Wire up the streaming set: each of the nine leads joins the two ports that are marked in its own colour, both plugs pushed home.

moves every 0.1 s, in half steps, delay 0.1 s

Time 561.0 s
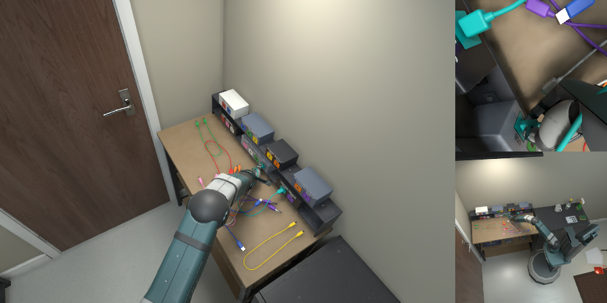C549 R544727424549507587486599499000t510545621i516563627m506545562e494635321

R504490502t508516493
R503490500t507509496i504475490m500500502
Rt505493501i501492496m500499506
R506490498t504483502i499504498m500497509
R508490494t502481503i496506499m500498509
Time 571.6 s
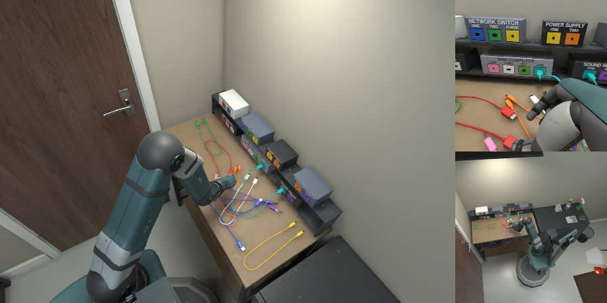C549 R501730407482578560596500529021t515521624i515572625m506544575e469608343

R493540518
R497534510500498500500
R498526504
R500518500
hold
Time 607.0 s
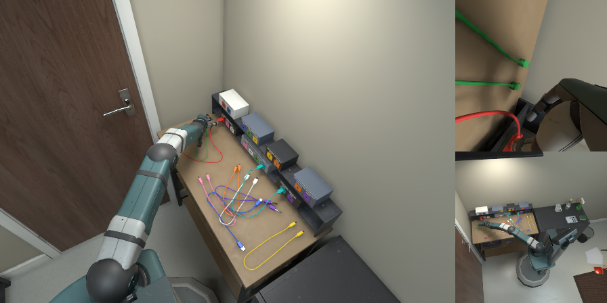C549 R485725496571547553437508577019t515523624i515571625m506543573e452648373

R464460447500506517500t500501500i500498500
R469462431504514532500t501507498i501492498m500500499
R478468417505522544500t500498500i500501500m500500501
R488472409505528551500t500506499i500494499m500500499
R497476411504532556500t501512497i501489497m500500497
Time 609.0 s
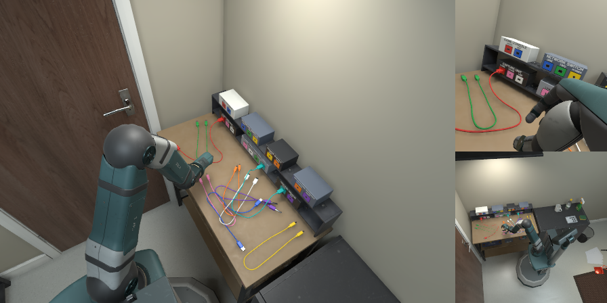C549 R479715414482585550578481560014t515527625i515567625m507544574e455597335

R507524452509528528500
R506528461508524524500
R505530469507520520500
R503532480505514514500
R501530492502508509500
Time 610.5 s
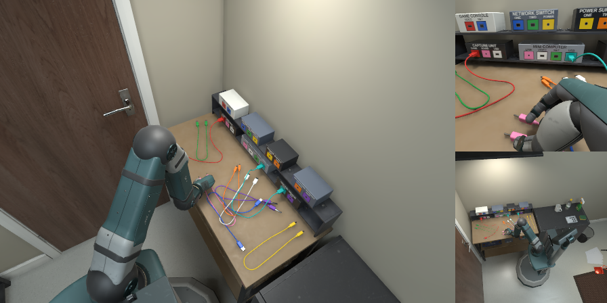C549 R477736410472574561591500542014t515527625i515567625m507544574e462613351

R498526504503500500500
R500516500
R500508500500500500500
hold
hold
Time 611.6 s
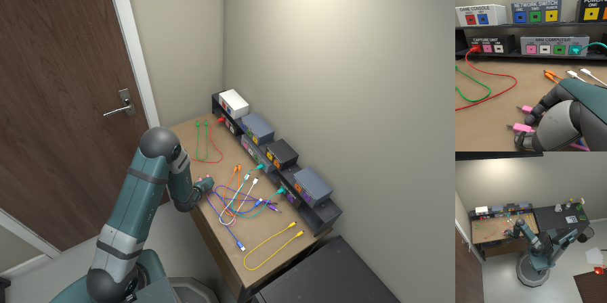C549 R477740411471573562591500542003t517534625i516561626m507544574e462616354

Rt498505500i500495500
Rt499503499i500497499
Rt499508497i501492497m500500498
Rt500513495i502488495m500500497
Rt500514495m500500497
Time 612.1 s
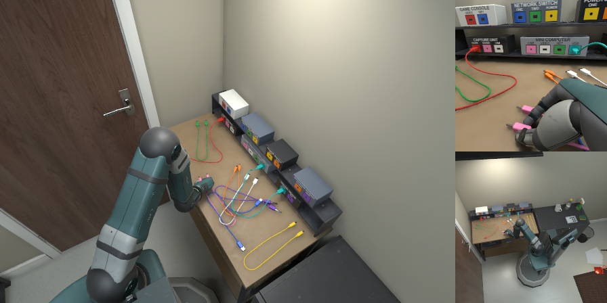C549 R477740411471573562591500542000t517536625i516558625m507544573e462616354

Ri502488496m500500497
Rm500500497
Rm500500497
Rm500500497
R502502499503502500500
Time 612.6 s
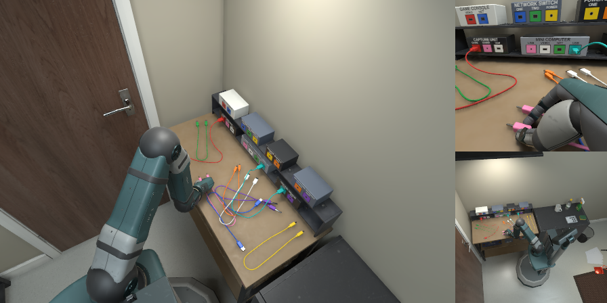C549 R477740411471573562591500542000t517537624i516558625m507544568e462616354

R500504497514508505500t499510497i501491497m500500497
R502508496525514511500t499508497i501492497m500500497
R501510494534516512500t499507498i501493498m500500497
R501508494537514513500t499507498i501494498m500501498
R499508496537512513500t499506498
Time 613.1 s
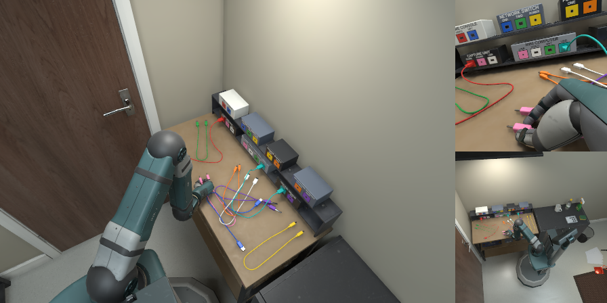C549 R477740411473554580595500532000t517536624i516559625m507544564e465627360

R500508497535510511500i501495498m500500501
R500504497523506508500
R500502497510502503500i500495499
Rt499505499m500500501
Rt499504499i500496499m500500502
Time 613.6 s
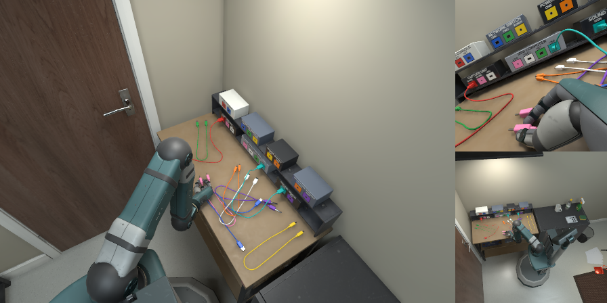C549 R477741410474538589596500528001t516536624i516559626m507544565e467636364

Rt500506498i501494498
Rt500508498i501492498m499500500
Rt500509497i501491497m500500498
Rt500511497i502490497
Rt500513496i502488496m500501498
Rt500514495i502486495
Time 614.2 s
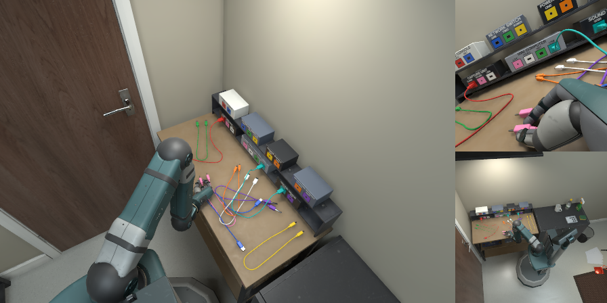C549 R477741410475538589596500528000t516537624i516558625m507545564e467636364

Rt500509497i501492497m500501498
R501498502t500510497i502490497m500500499
R508484501500500497500t500514495i502487495
R517466500497502492500t500510497i501490497
R533452498495502486500
R546446496493504478500i502490497
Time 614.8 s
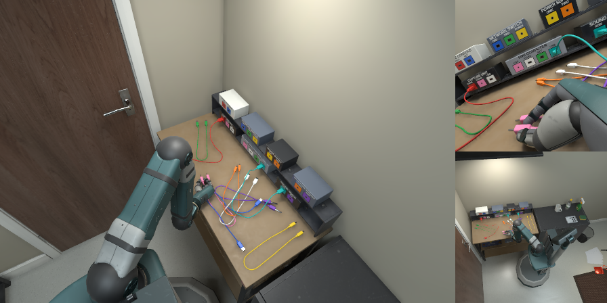C549 R480736411477540589596496527000t515537624i516559625m507545563e468629361

R564440493489504468500
R576436489485504459500
R580434484480504455500
R581436482476504453500t501512496i501488496
R579440479474504455500t501514495i502486495
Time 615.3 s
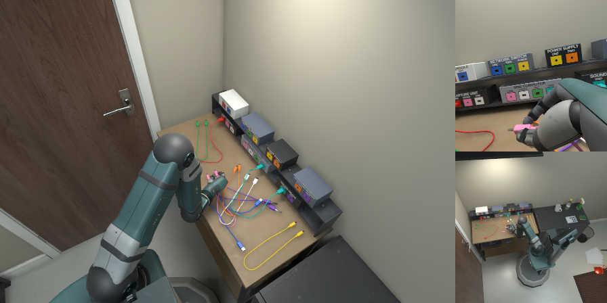C549 R499720408496557582591467527000t515537624i516559626m507545563e472613346

R575444477472502456500t501516494i502484494
R572446477470502455500t502518493i503482493
R569446476470500455500t502520492i504480492
R562448477468500456500t502522491i504478490
R559448476466498458500
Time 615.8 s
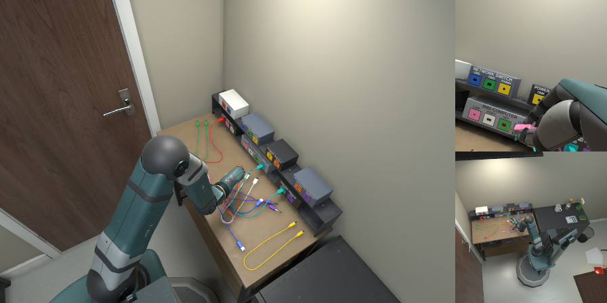C549 R519706401525572564571441538000t516537624i518558626m507545563e470601332

R555446477466498460500
R551446478464498462500t503516494i498484493
R549444479462496461500t504514495i498487495m500500499
R543444481462496461500t505512496i499489496
R539444482461494464500t503511497i501491497
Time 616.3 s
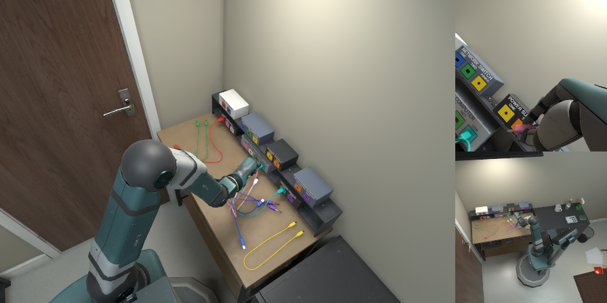C549 R535691395552576540546436562000t515536624i516558625m507545563e464593320

R537442483461494464500
R532440486461492464500
R528440487460492465500
R522438489459490468500t499511496
R518436491461490467500
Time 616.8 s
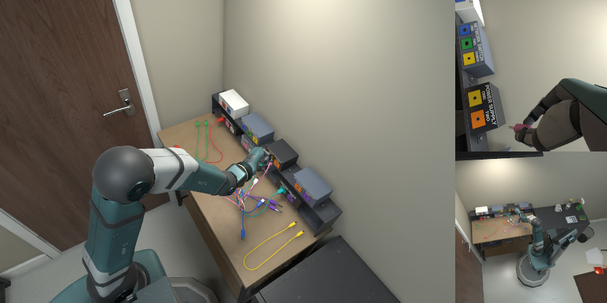C549 R544675390574565519520452585001t517536625i516558625m507545562e457588311

R514434495461488467500
R512432499459486468500
R504430502460486470500t499512496i502489496
R500430503460484470500t499514495i502487495
R495430506460482470500t500517494i503485494m500500501
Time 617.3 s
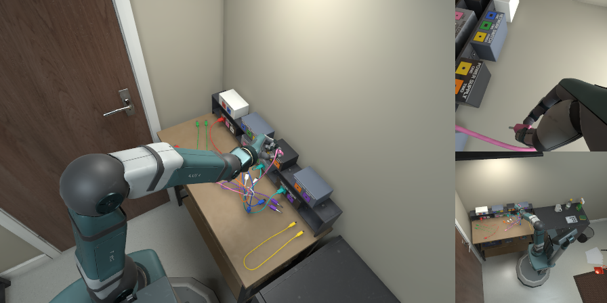C549 R547656389589545509498484599000t517536624i516558625m507545562e449585304

R492430509460482470500t500519493i503483493
R485430511462480468500t500521492i503481492
R481428514463478470500t501523491i504479491
R475428516463478470500
R470430520463476470500
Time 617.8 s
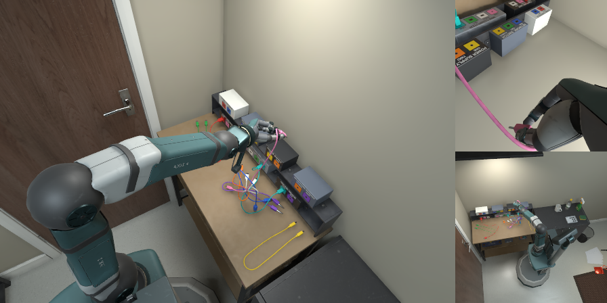C549 R544635392597521514481523595000t517537624i516558625m507545563e442583298

R464428522463474470500
R459428522464474472500
R455432523465474473500
R452438523468474474500
R452446523473476477500
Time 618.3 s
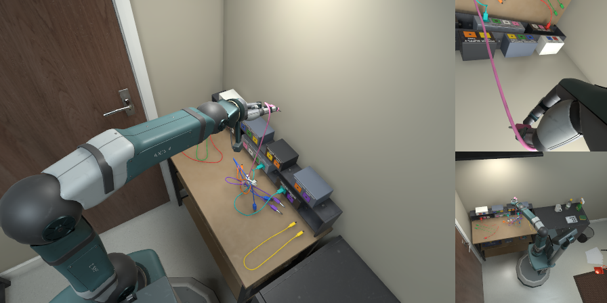C549 R532614399593501536471562573000t517537624i516558625m507545563e436583292

R455452520479478481500
R460460517481480484500
R463468514485484486500
R477480509491490492500
hold
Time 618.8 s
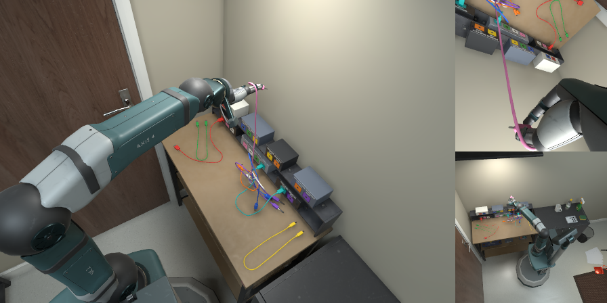C549 R522605404586496551470576558000t517537624i516558625m507545563e435583290

hold
R501502502500500500500
R500500500
B507500500
B521500500
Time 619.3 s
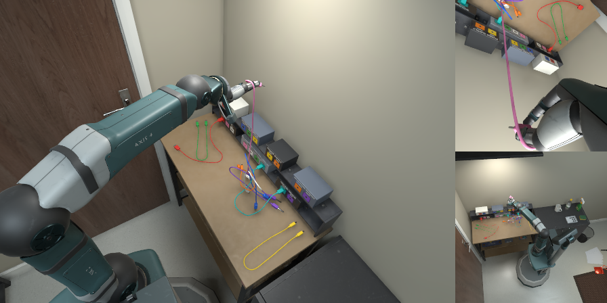C549 R522604404586495551470576557000t517537624i516558625m507545563e434583290

B537500500
B547500500
B551500500
B548500500
B539500500
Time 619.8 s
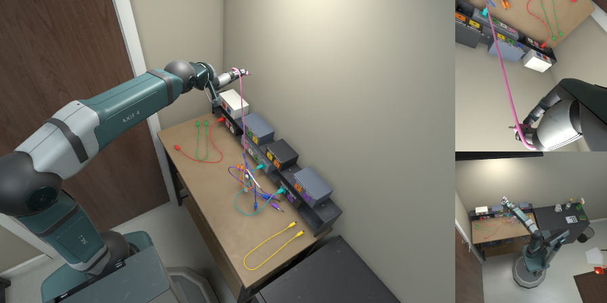C549 R510604423586495551470576557000t517537624i516558625m507545563e421583311

B524500500
hold
hold
hold
hold
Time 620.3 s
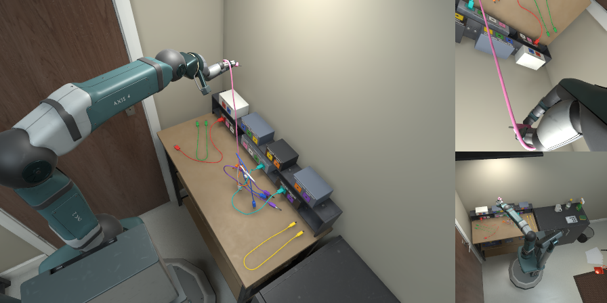C549 R506604429586495551470576557000t517537624i516558625m507545563e418583316

hold
hold
hold
hold
hold
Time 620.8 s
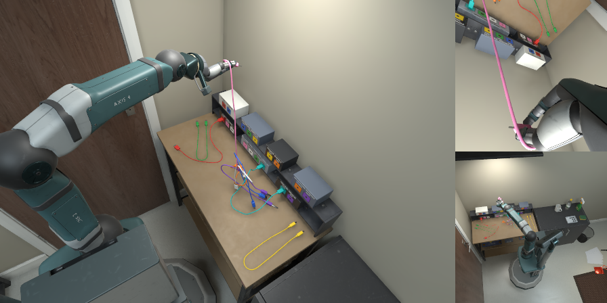C549 R505604430586495551470576557000t517537624i516558625m507545563e418583316

hold
hold
hold
hold
hold
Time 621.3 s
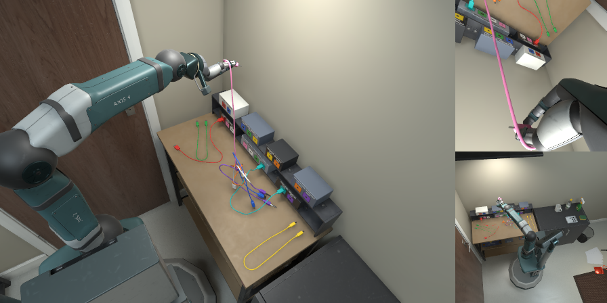C549 R505604430586495551470576557000t517537624i516558625m507545563e418583316

hold
hold
hold
hold
hold
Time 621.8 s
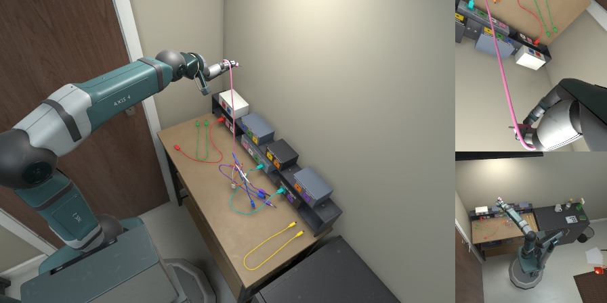C549 R505604430586495551470576557000t517537624i516558625m507545563e418583316

R494526509499496498500
R487554519496494498500t501521492i504480492
R484574529495492496500
R480586534494490495500t500517494i500484494
R479594535494488495500t500511497i493492497m500500499
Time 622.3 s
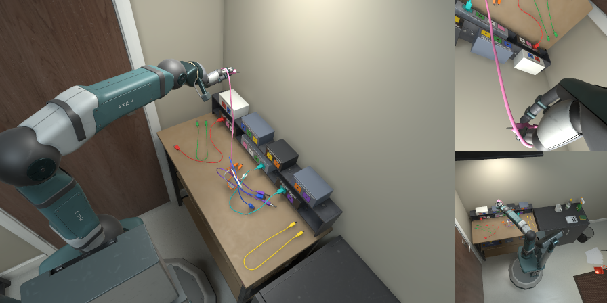C549 R503617435583495555469579553000t514537624i526555625m507545563e420583319

R477596537495488494500t503508498i493494498
R477598539495488494500i499492497
R478600538494488495500t503510497
R478598538494488495500
R480596540494488495500
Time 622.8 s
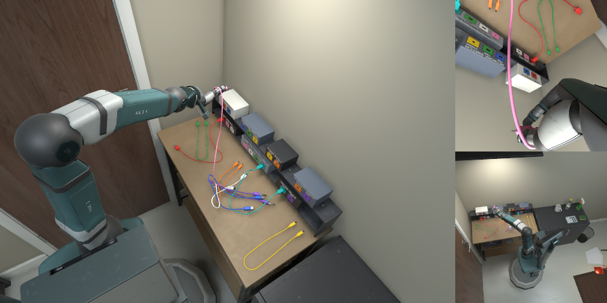C549 R497643445576493564469583546001t513536625i517558626m507545562e427584331

R480598540494490495500
R481600541495490494500
R482598540495490494500
R482598540494490495500t503511497i501490497
R484598542494490495500t503510497
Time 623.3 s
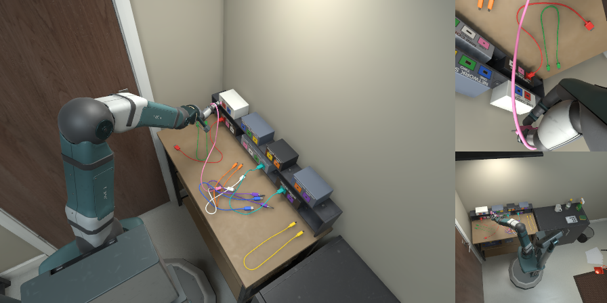C549 R492670456569492572470587539001t513536625i517558626m507545562e435591351

R486596542495490494500t503511497
R486596542495490494500
R486598542495490494500t503513496i502488496
R490598544495492494500t503515495i502486495
R493596545495492494500t503517494i502484494
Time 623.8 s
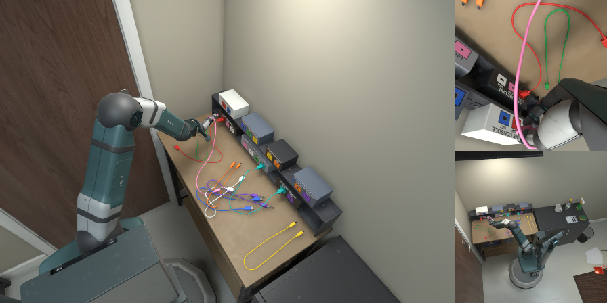C549 R489697468563492578472591532000t513536625i517558626m507545562e441606371

R496592545495492494500t503518493i502482493
R500588544495494494500t504520492i503481492
R505580541496496495500t504520493
R508568538496496498500
R513554535496498498500
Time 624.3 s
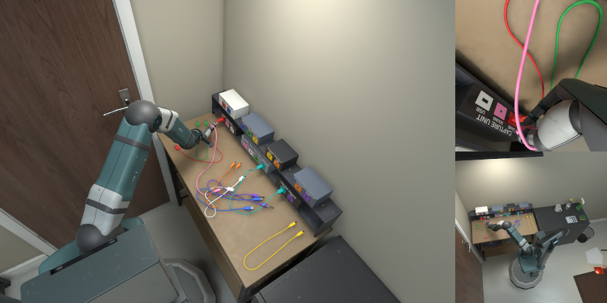C549 R489720480558492581475593527000t513537624i516558625m507545562e446625386

R519542529
R521528522499500498500
R519516519t504517494i503484494
R510508510500502500500t503512496i502489496
R504502502t503510497i502491497
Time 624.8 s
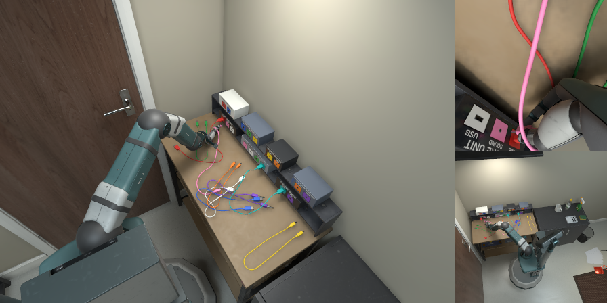C549 R494729487558492581477594526000t513537625i516558626m507545562e449634390

R500500500500500500500i501491497
hold
hold
hold
R500496500
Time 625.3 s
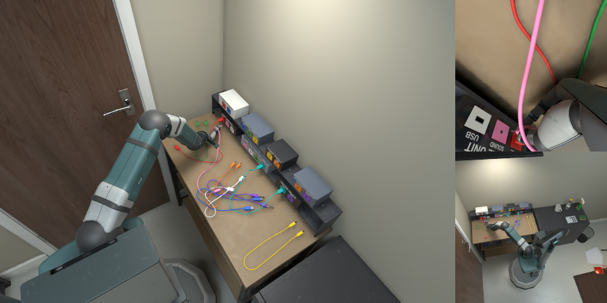C549 R494729487558492581477594526000t514537625i516559626m507545562e449634390

R499480498
R497464492
R490450480497500500500
R485450466496498498500
R479464451494498499500t502511497i501489497
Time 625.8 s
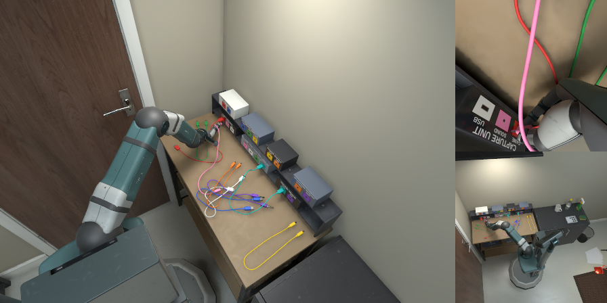C549 R493721484557493582477594524000t514537625i516559626m507545562e447624386

R475486442493498498500t503513496i502487496m500500501
R475506446493496498500t503515495i503485495
R481518457494498499500t503517494i503483494
R489516475t503515495i502485495
Rt503510497i501490497
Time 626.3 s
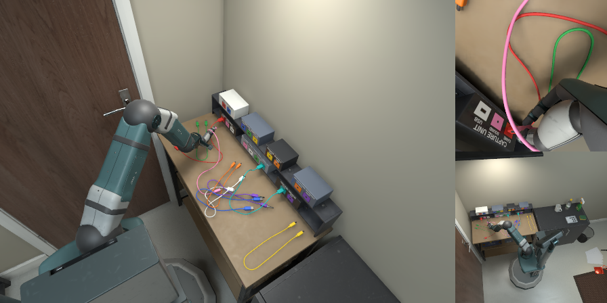C549 R487720471555497583477596519000t513537625i516558626m507545563e445617382

hold
R502500499
Rt502511497 B501500500
B510500499
B524500498
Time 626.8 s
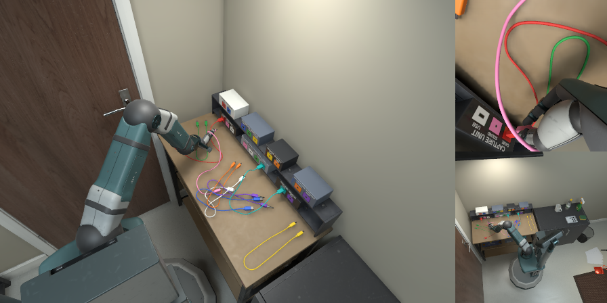C549 R486720471556496583477595519000t514537625i516559626m507545563e444618383

B537500497
B542500496
B538500496
B523500497
hold
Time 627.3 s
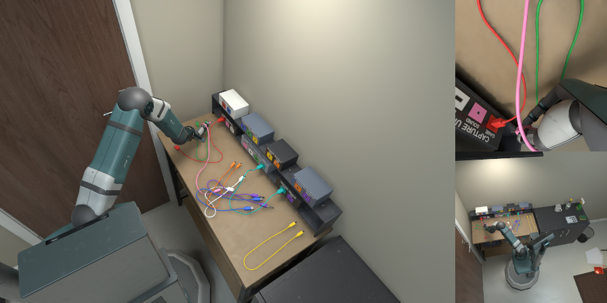C549 R478721487556497582478596519000t514537625i516559626m507545563e435618398

hold
hold
hold
hold
hold
